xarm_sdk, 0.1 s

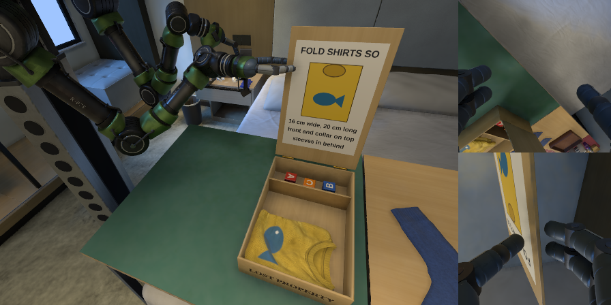R 727 -116 352, 100 0 -7, -1 98 -20, 20, tips 0 -19 145, 12 18 146, -12 18 146. L 549 121 274, 42 0 -91, 79 50 37, 84, tips 0 51 145, 12 -50 147, -12 -50 147. Base. Camera 603 -748 607, -7 75 -66, 100 3 -7
right.set_servo_cartesian([726.5, -116.3, 351.7, -109.6, 77.6, -109.2])
right.set_gripper_position(134)
right.move_thumb(0.0, -19.1, 145.3)
right.move_index(11.5, 18.1, 146.3)
right.move_middle(-11.5, 17.7, 146.4)
left.set_servo_cartesian([548.8, 121.4, 274.3, 158.1, 12.0, 117.5])
left.set_gripper_position(569)
left.move_thumb(0.0, 51.4, 145.4)
left.move_index(11.5, -49.9, 147.0)
left.move_middle(-11.5, -50.4, 146.9)
base.move(0.0, 0.0, 0.0)

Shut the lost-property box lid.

right.set_servo_cartesian([727.3, -127.5, 353.4, -107.9, 80.1, -108.1])
right.set_gripper_position(135)
right.move_thumb(0.0, -18.6, 145.4)
right.move_index(11.5, 18.0, 146.3)
right.move_middle(-11.5, 17.6, 146.4)
left.set_servo_cartesian([548.6, 121.4, 274.4, 158.1, 11.9, 117.5])
left.set_gripper_position(573)
left.move_thumb(0.0, 51.6, 145.4)
left.move_index(11.5, -50.3, 147.0)
base.move(0.0, 0.2, 0.0)
